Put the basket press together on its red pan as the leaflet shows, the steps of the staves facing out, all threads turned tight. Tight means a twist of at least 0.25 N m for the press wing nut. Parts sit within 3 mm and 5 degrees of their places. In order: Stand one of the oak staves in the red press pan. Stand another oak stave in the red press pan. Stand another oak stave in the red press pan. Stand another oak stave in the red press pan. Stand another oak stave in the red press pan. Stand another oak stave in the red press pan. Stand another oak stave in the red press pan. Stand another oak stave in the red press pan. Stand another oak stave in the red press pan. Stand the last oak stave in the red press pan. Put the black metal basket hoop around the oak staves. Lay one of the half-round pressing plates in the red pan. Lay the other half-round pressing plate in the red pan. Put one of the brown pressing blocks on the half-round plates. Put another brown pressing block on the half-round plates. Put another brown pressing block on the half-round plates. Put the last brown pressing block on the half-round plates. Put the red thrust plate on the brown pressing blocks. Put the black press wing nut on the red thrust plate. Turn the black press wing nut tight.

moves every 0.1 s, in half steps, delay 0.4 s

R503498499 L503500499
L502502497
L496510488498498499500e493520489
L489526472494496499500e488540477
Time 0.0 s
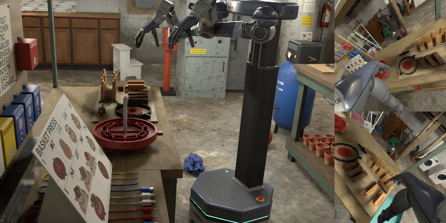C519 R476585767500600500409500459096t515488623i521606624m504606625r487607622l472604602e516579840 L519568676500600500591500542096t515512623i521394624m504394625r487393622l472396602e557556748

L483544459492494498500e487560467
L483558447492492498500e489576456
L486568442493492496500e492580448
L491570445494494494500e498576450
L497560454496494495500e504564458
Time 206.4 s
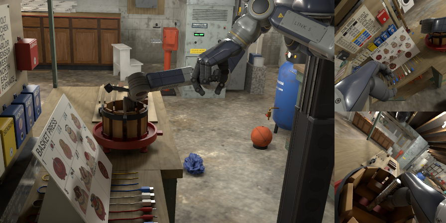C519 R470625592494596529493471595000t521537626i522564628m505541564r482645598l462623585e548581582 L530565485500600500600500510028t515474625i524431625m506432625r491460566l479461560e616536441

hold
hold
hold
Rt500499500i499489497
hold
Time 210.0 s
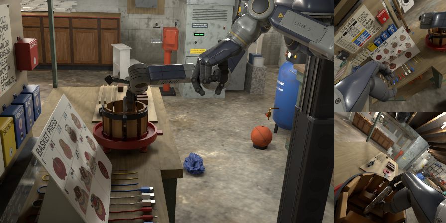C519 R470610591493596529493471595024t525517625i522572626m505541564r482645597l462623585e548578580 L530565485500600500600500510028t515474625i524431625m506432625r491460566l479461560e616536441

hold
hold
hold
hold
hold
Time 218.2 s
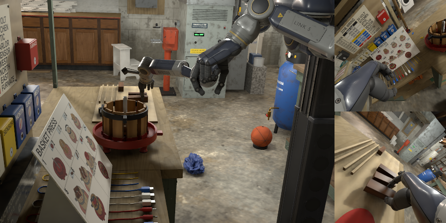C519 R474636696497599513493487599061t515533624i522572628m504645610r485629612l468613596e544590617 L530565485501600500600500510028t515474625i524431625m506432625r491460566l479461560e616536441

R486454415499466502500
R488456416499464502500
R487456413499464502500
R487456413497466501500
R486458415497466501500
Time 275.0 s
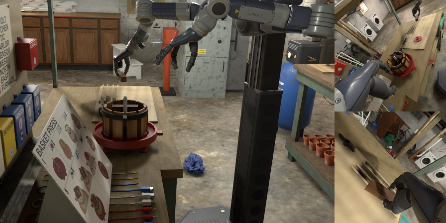C519 R442620740496600500408497461015t515525624i516565625m507545563r490542556l478542551e476532688 L516565549501600500586499449066t515469624i521419625m504355610r485371611l468387597e613522524

R511478397500476500500e523470427
R513478398500474500500e528472426
R513476398498474499500e533474426
R513478398498476499500e537476431
R511478397498476499500e541472436
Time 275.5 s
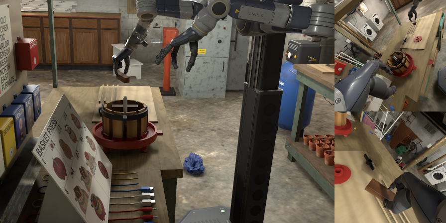C519 R445614711497600498420497440015t515525624i516565625m507545563r490543556l478542551e481524666 L516565549501600500586499449066t515469624i521419625m504355610r485371611l468387597e613522524

R511478397500476500500t502513497i501486496e545472441
R511476397500476500500
R513476398498476499500
R513476398498474499500e550478453
R510476399498474499500e547476461
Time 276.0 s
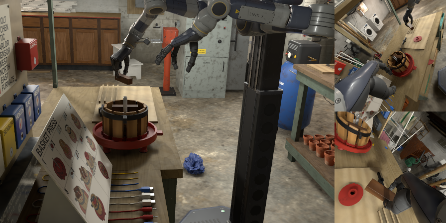C519 R448608682498600498436497423015t515525624i516565625m507545563r490543556l478542551e492517647 L516565549501600500586499449066t515469624i521419625m504355610r485371611l468387597e613522524

R510478399500476500500e551480463
R510478399499476502500e551480466
R512476400497476501500e551500463
R512474400498476499500e553518459
R513478398500476500500e554530460
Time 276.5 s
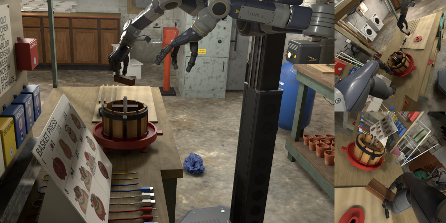C519 R451602653499600498456497410015t515525624i515565625m507545563r490543556l478542551e507511635 L516565549501600500586499449066t515469624i521419625m504355610r485371611l468387597e613522524

R511478397500476500500e545522471
R511476397498476499500e531508484
R512476400497476501500e525514485
R511476401499476502500e524526484
R512478400500474500500e515522490
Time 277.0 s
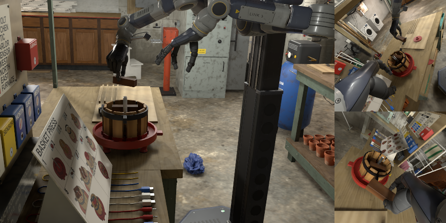C519 R455596624499600497477497403015t516525624i515565625m507545563r490543556l478542551e521514625 L516565549501600500586499449066t515469624i521419625m504355610r485371611l468387597e613522524

R513478398500474500500e501510498
R511480397497476501500e492508502
R510490403497478501500
R507514434497484501500
R505534468497492501500
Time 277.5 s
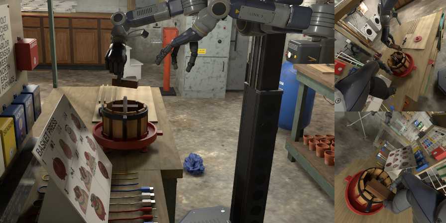C519 R458590596500600498501498400015t516525624i515565625m507545563r490543556l478542551e526518622 L516565549501600500586499449066t515469624i521419625m504355610r485371611l468387597e613522524

R502528492
hold
R502498504500500500500
hold
hold
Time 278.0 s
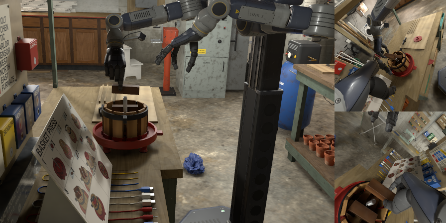C519 R460593577501600497516497401015t516525624i515565625m507545563r490543556l478542551e523524623 L516565549501600500586499449066t515469624i521419625m504355610r485371611l468387597e613522524

hold
hold
R501500505
R500500507
R501498505t500513497
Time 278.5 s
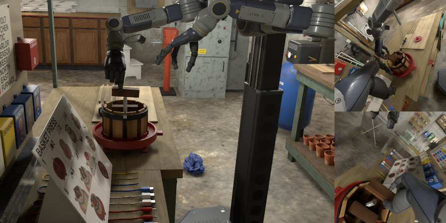C519 R460593577500600497516497401015t516525624i515565625m507545563r490543556l478542551e523524623 L516565549501600500586499449066t515469624i521419625m504355610r485371611l468387597e613522524

hold
hold
R503518499500498500500
R500540496
R498554499500498500500e481530507
R501558503e481530507
